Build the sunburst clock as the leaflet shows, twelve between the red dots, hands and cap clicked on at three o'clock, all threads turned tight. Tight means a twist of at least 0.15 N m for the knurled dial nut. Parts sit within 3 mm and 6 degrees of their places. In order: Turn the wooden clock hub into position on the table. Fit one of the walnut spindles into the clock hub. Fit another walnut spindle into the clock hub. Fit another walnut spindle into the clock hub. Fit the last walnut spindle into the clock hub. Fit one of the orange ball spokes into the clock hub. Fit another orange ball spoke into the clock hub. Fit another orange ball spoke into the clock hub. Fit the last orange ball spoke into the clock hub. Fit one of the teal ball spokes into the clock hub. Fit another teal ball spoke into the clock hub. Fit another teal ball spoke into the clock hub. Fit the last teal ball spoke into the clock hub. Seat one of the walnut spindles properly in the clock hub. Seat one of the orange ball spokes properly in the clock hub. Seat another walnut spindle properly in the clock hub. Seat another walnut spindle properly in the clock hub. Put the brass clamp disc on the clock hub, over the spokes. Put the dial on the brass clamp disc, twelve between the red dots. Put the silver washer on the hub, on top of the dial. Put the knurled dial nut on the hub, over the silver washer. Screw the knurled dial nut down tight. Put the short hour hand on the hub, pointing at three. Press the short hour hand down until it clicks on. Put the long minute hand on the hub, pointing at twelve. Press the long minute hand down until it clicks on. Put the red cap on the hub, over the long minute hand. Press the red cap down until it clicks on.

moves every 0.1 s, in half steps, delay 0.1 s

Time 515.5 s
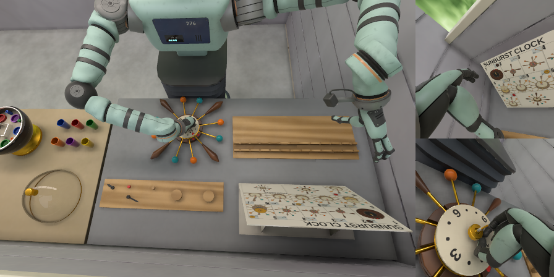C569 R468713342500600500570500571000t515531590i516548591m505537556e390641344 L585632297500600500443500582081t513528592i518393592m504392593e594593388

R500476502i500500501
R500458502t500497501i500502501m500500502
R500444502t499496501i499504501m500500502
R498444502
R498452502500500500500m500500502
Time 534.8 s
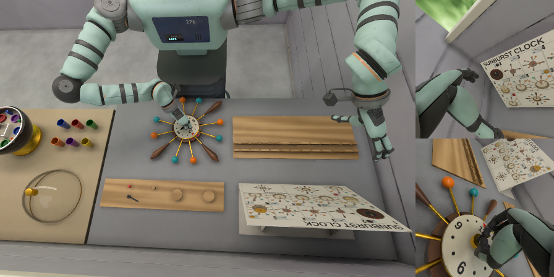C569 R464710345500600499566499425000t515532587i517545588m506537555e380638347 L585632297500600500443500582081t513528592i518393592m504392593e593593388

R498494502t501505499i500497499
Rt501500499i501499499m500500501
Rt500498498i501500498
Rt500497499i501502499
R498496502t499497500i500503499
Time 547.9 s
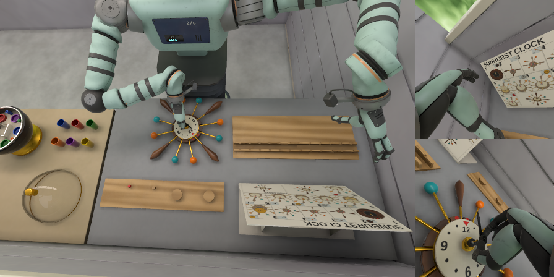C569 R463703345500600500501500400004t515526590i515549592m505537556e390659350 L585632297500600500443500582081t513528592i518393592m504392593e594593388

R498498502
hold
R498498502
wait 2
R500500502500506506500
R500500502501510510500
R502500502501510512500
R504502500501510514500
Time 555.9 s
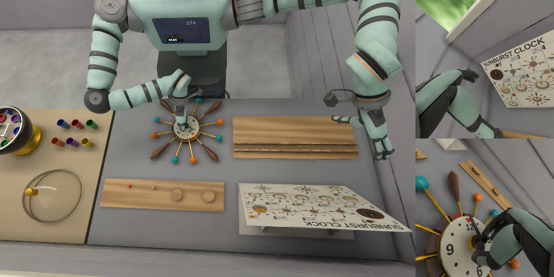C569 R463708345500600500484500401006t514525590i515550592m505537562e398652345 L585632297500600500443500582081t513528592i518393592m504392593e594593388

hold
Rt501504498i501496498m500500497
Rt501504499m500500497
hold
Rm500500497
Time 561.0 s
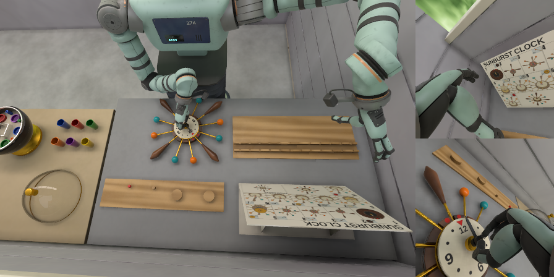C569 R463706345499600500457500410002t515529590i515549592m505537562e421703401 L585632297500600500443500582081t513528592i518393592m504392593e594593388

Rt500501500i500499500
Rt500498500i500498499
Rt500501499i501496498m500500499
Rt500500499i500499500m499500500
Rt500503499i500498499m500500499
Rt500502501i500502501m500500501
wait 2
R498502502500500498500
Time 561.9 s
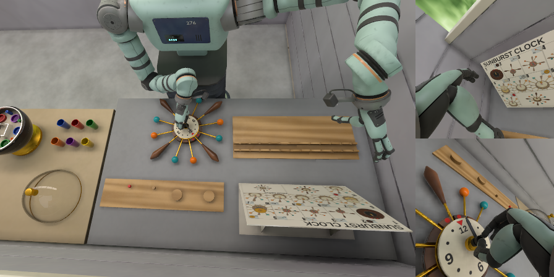C569 R463706345499600500457500410000t515530591i516548592m505537563e421703401 L585632297500600500443500582081t513528592i518393592m504392593e594593388

R498508502
R498510502
R500514502e488500499
R500518502e486502501
R498522502t500502500i500497500m500500499e484502499
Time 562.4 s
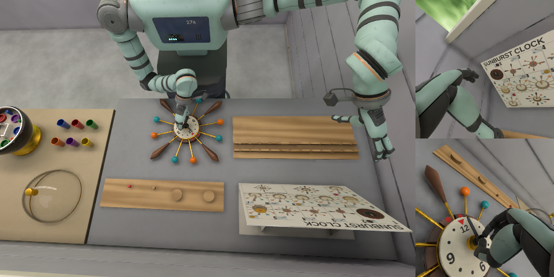C569 R463707345500600499457500410000t515531589i516549590m505537563e419703401 L585632297500600500443500582081t513528592i518393592m504392593e594593388

R498526502t500502500i500496500m500500498e482504497
R498498500500500500500e500500498
Rm500500498
hold
Rt500503500m500500499
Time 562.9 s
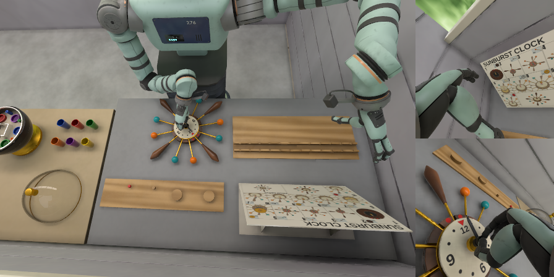C569 R463707345500600499457500410000t514531589i516546590m505537560e420703401 L585632297500600500443500582081t513528592i518393592m504392593e593593388

Ri500499500m500500499
R498498502500498500500i500498500m500500499
R498496502502490500500t500503499m500500498
R498494504502488500500t500502500i500499500m500500499
R498494504500492500500t500498500i499503500m500500501
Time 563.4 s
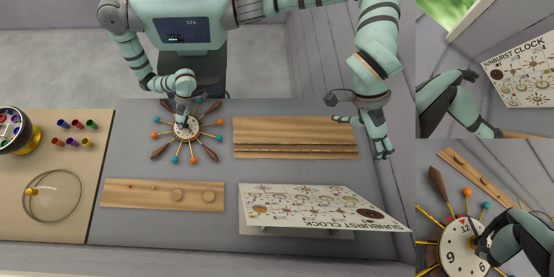C569 R463707345500600500462500408000t515533589i516545591m505537558e418703400 L585632297500600500443500582081t513528592i518393592m504392593e594593388

Rt500492502i499508501
Rt500490501i499510501m500500502
Ri499508501m500500502
hold
Rm500500502
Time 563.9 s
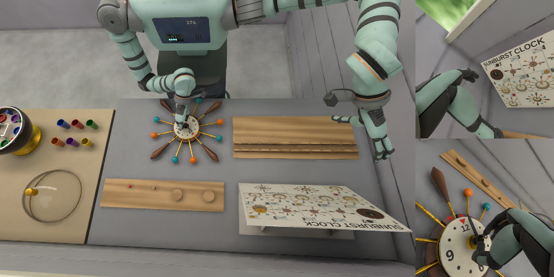C569 R463707346500600500463500407009t515524590i515556592m505537561e418703400 L585632297500600500443500582081t513528592i518393592m504392593e594593388

hold
R498498502500496500500
R498498500500488500500
R500498500500480500500
R498498502500476500500
R498502502500478500500
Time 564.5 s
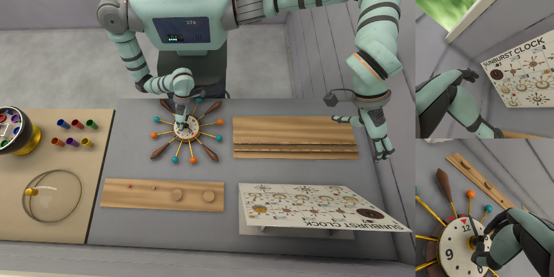C569 R463707345500600500473500404010t515523590i515556592m505537562e412702396 L585632297500600500443500582081t513528592i518393592m504392593e594593388

R498508502500488500500
R498510502
R498506502
hold
hold
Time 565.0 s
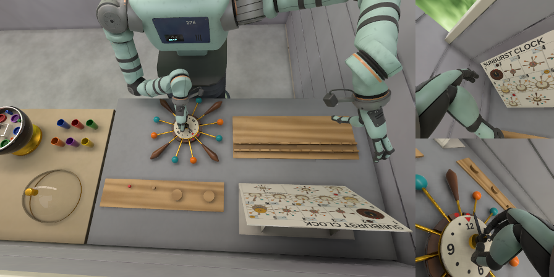C569 R463709345500600500481500402010t515523590i515556592m505537562e407701393 L585632297500600500443500582081t513528592i518393592m504392593e594593388

Rt500504500i500495500
Rt500505500
Ri501495500
Rt500499500i501495500
Ri500499499
Rt500501499i500497498m500500499
R500498502t500502498i500497497m500500497
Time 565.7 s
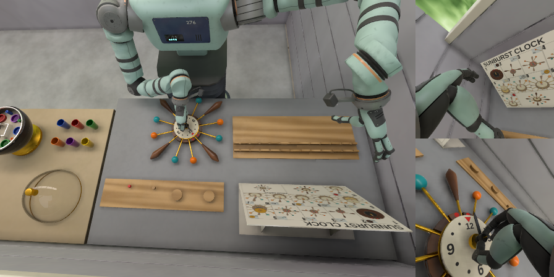C569 R463709345500600500481500402006t514525591i515551592m506537562e407701393 L585632297500600500443500582081t513528592i518393592m504392593e594593388

Rt500501499i500498499
Rt500501500i500497500m500500497
R500494502m500500497
hold
R500494502
Ri501497498
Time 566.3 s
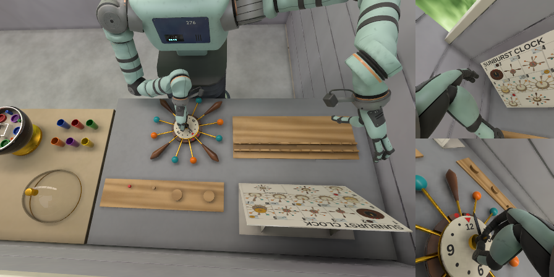C569 R463708345500600500481500402005t514526590i515550592m506537557e408701394 L585632297500600500443500582081t513528592i518393592m504392593e594593388

R498494504t501502499
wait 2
R500496502t500502499m500500499
Rt500501500i500499499
Rt500499500i500501500m500500501
Rt500498500i500501500m500500501
Rt500497500i500502500
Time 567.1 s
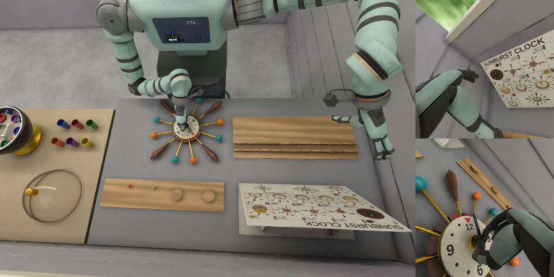C569 R463708345500600500481500402006t515526590i515552592m506537557e408701394 L585632297500600500443500582081t513528592i518393592m504392593e594593388

Rt500497500i500502500
Rt499495500i499505499
Rt499497500i499505499m500500502
Rm500500504
hold
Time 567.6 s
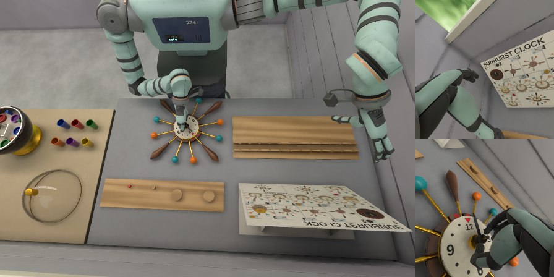C569 R463708345500600500481500402013t514521590i514557592m506537559e408701394 L585632297500600500443500582081t513528592i518393592m504392593e594593388

Rm500500503
R498488502500498500500
R498476502500494500500
R500472502500484498500
R498474502500472500500i500499500
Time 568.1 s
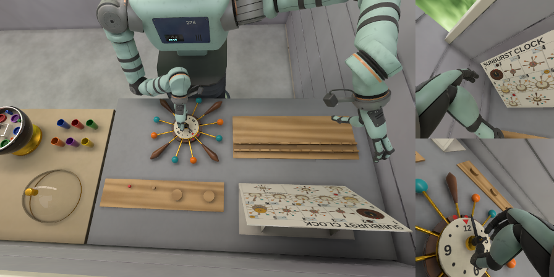C569 R463704345500600500487500401013t514521590i514558591m506537562e409701393 L585632297500600500443500582081t513528592i518393592m504392593e594593388

R498478502500466500500e456480460
R498482502500468500500e454478458
R498486502500480500500
hold
hold
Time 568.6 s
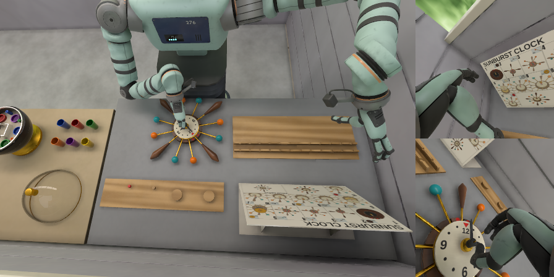C569 R463701345500600500509500400013t514521590i514557591m506537562e401697386 L585632297500600500443500582081t513528592i518393592m504392593e594593388

hold
R487496489500502500500t500501500
R471496473500506498500i500498499
R454496456500512498500t501504499i501496498m500500498
R441496439500518500500t500501500i500499500m500500501e459480476
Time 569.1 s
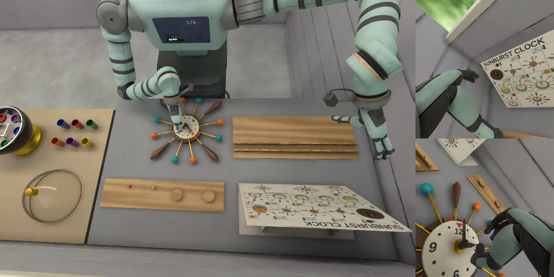C569 R458701339500600501504501400011t514522590i515555591m506537562e397696384 L585632297500600500443500582081t513528592i518393592m504392593e594593388

R428494424498522500500i500501501e451472472
R418494414498524500500t500499501e449468471
R414496412500526500500e451466472
R412498409498526500500
R412498409498526500500
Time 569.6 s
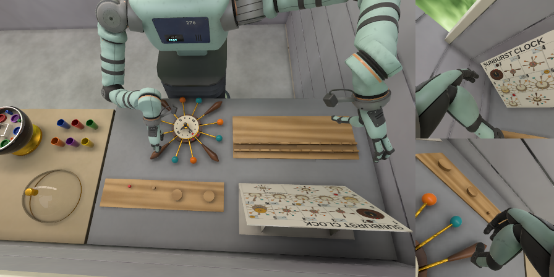C569 R436700315501600501481501402011t514523590i515556592m506537563e384687377 L585632297500600500443500582081t513528592i518393592m504392593e594593388

R412500411498526502500
R414504412498524502500
R416510412498524500500
R422520418498524500500e487466471
R430530426498522500500e493470474
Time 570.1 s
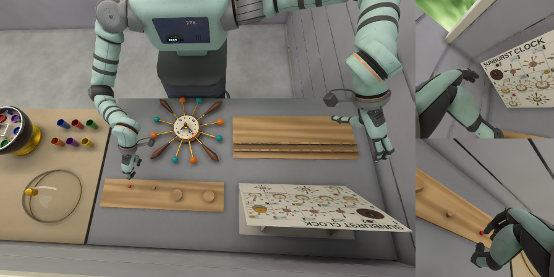C569 R414704291501600501459501409011t514523591i515556592m506537563e378678370 L585632297500600500443500582081t513528592i518393592m504392593e594593388

R445538445498516500500
R462540464498510502500
R481536483
R494528496
R498514502
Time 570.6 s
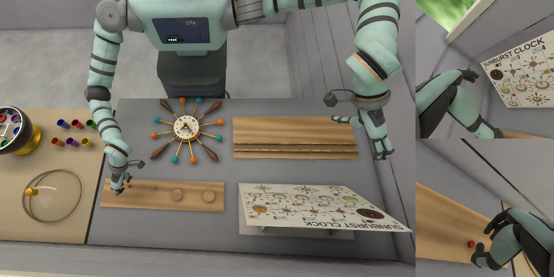C569 R405714281501600500451500413011t514523591i515556592m506537563e379676367 L585632297500600500443500582081t513528592i518393592m504392593e594593388

hold
R500498502
hold
R500500502500502500500
R500512502
R500526502
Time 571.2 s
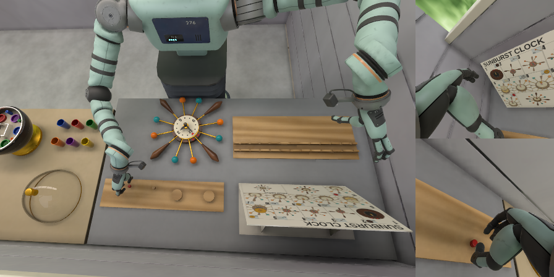C569 R405716281500600500450500413011t514523591i515556592m506537563e380677367 L585632297500600500443500582081t513528592i518393592m504392593e594593388

R500530502
R500524502
R498514504
hold
hold
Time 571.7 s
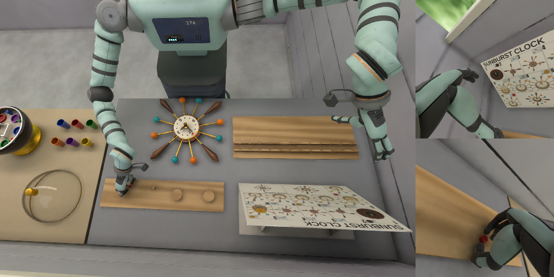C569 R405721281500600500450500413011t514523591i515556591m506537563e380678368 L585632297500600500443500582081t513528592i518393592m504392593e594593388

Rt500503500i500497500
Rt500505500i500495500
hold
Ri500495500
Ri500495500
Rt500501500
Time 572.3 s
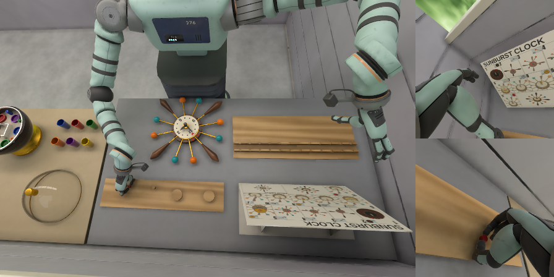C569 R405721281500600500450500413004t514527591i515551591m506537563e380678368 L585632297500600500443500582081t513528592i518393592m504392593e594593388

Rt500499499i500499499m500500499
Rt501502498i501498498m500500498
Rt501504497i501497497m500500497
R500490502i501497499
R500484502t500504499i500496499m500500497
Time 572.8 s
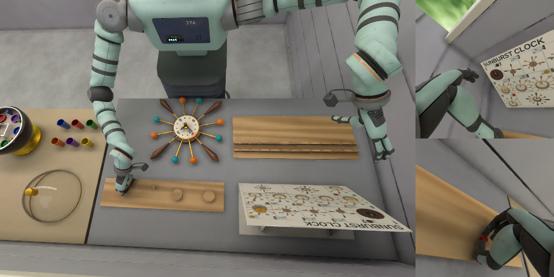C569 R405721281500600500450500413003t515527589i516549590m506537560e380678368 L585632297500600500443500582081t513528592i518393592m504392593e594593388

Rm500500497
R498494502
Rt501504499i501495498m500500497
hold
R500496502t501505499m500500497
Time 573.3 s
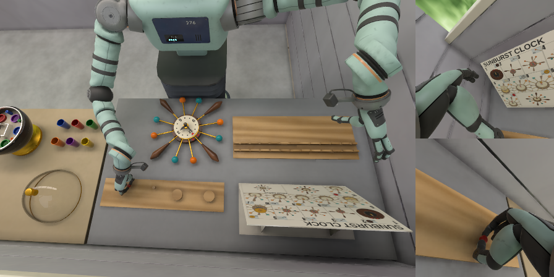C569 R405720281500600500450500413002t515528590i515549591m506537556e380678368 L585632297500600500443500582081t513528592i518393592m504392593e594593388

R500488502t500505498
R500476502i501495497m500500498
R502460506m500501498
R511448517500494500500e490490497
R534446538500482500500e484496507
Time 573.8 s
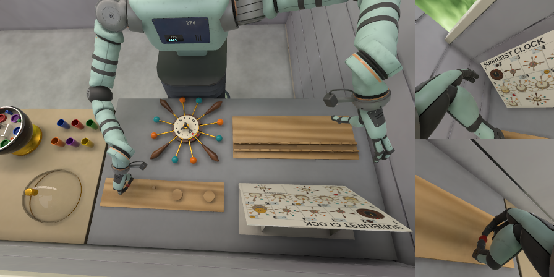C569 R406714282500600500451500413002t515528590i515549592m506537553e379677368 L585632297500600500443500582081t513528592i518393592m504392593e594593388

R555448561500472500500
R570460578500464500500
R578472586502460500500
R582482588502458500500
R584490590502458498500
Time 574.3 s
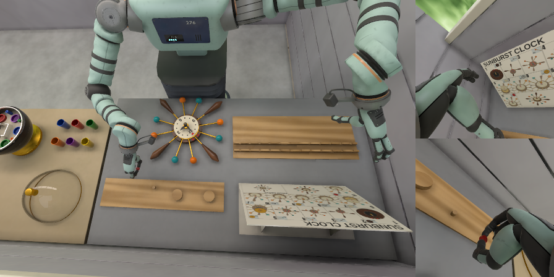C569 R423703300500600499479499402002t515528590i515549592m506538553e376681375 L585632297500600500443500582081t513528592i518393592m504392593e594593388

R584496590502456498500e501514518
R584498590502456500500e505512512
R583498592502458500500
R584498590502458498500
R578500584502460498500
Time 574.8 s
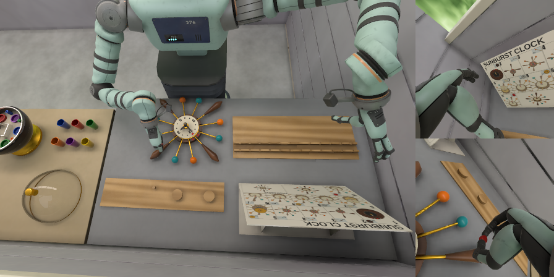C569 R446702325499600499519500402002t515528590i515549592m506538553e379686379 L585632297500600500443500582081t513528592i518393592m504392593e594593388

R570500578500462498500
R559500565500468498500
R546500550502476500500
R532500536502484500500
R521500523500490498500
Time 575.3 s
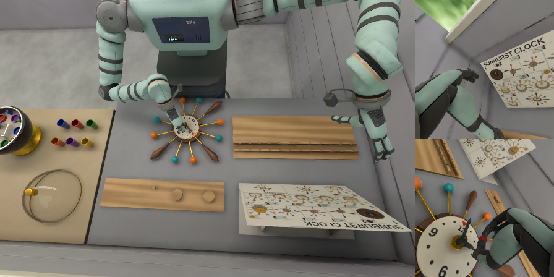C569 R462703342500600500547500411002t515528590i515549592m506538553e385689379 L585632297500600500443500582081t513528592i518393592m504392593e594593388

R509500512500494498500
hold
hold
R498500504
R498502506498500500500
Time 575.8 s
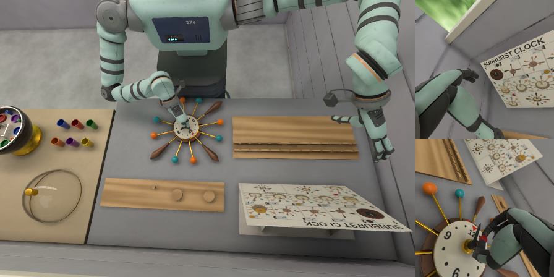C569 R464703344500600500550500413002t515528590i515549592m506538553e385690380 L585632297500600500443500582081t513528592i518393592m504392593e594593388

R498504506
R498504506498500500500
hold
R498498502498500500500
hold
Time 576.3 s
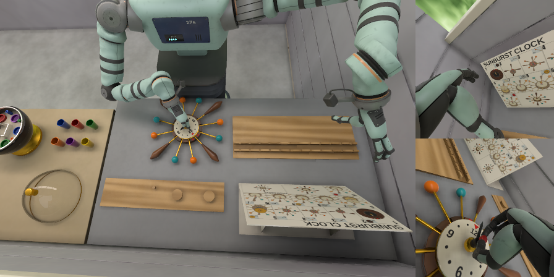C569 R464705345500600498550498413002t515528590i515549592m506538553e384690381 L585632297500600500443500582081t513528592i518393592m504392593e594593388

hold
R498500502
R498502502t500504499i501494496
R500504502
R500504502
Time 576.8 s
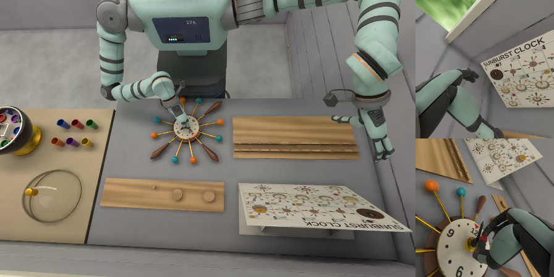C569 R464706345500600498550498413003t515528590i515548591m506538553e384690381 L585632297500600500443500582081t513528592i518393592m504392593e594593388

hold
R498498502
hold
hold
Rt500502499i501497498
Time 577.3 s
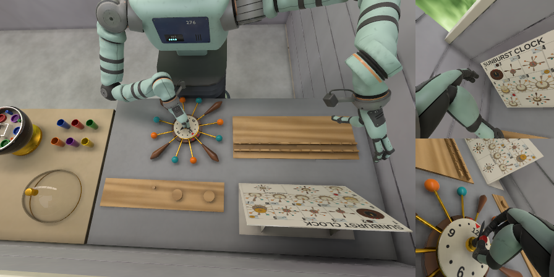C569 R464706345500600498550498413003t515527590i515548591m506538553e384690381 L585632297500600500443500582081t513528592i518393592m504392593e594593388

Rt500500499i500499500
Rt500499500i500501500
Rt500498500i499502500
Rt500498500i500503500
Rt500497500i500503500
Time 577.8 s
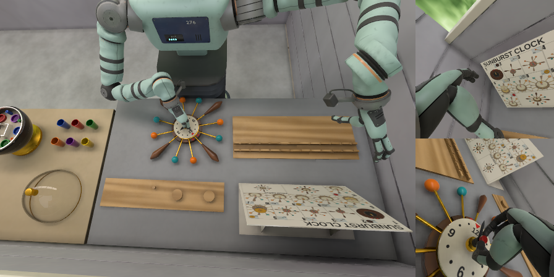C569 R464706345500600498550498413005t515526590i515550591m506538553e384690381 L585632297500600500443500582081t513528592i518393592m504392593e594593388

Ri500504500m500500501
Rt500499500i499504500m500499505
Rm500498506
Rm500499506
R498494502m500500505
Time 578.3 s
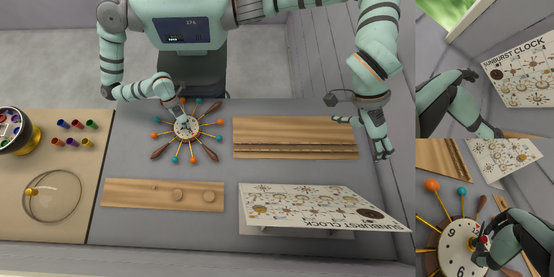C569 R464706345500600498550498413009t515523590i514555592m506536558e384690381 L585632297500600500443500582081t513528592i518393592m504392593e594593388

R496488502502500500500
R496484502504500500500m500500503
R498484502
R498488502502500500500
hold
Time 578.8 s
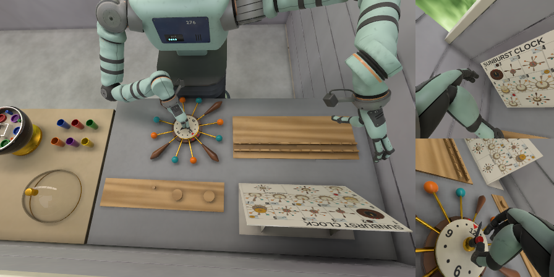C569 R463703345500600500550500413009t515523590i514555592m506536562e385690380 L585632297500600500443500582081t513528592i518393592m504392593e594593388

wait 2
Rt500505500i501495500
hold
Ri501495500
Ri500495500
Ri500495500
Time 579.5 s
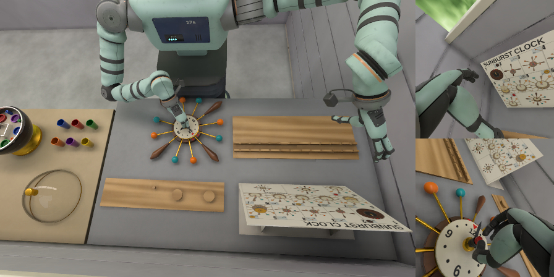C569 R463703345500600500550500413002t515528590i515550592m506536562e385690380 L585632297500600500443500582081t513528592i518393592m504392593e594593388

Rt500501500i500495500
Rt500502500i501495500
Rt500504500i501496499
Rt500504500
Rt500504500i500498500
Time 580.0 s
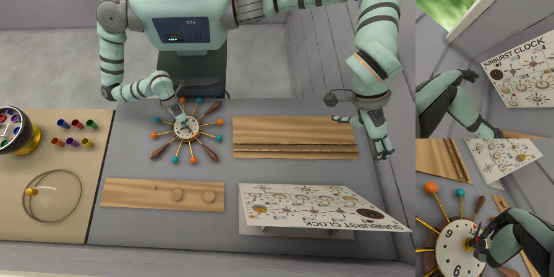C569 R463703345500600500550500413000t515531590i516543591m506536562e385690380 L585632297500600500443500582081t513528592i518393592m504392593e594593388

Rt500504500
Rt500504500
Rt500501499i500498499
Rt501502498i501497498m500500498
hold
R500500500m500500497
R500504500t500502499
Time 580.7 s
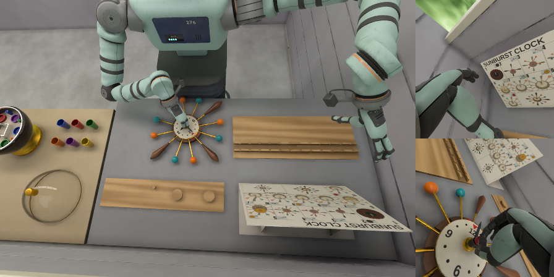C569 R463704345500600500550500413000t515533590i517542592m506536560e385690380 L585632297500600500443500582081t513528592i518393592m504392593e594593388

R498508502m500500498
R498510502m500500498
R498514502t500504499i500497499
R498520502t501506497i501494497m500501498
R498524502t501508497i501493497m500500498
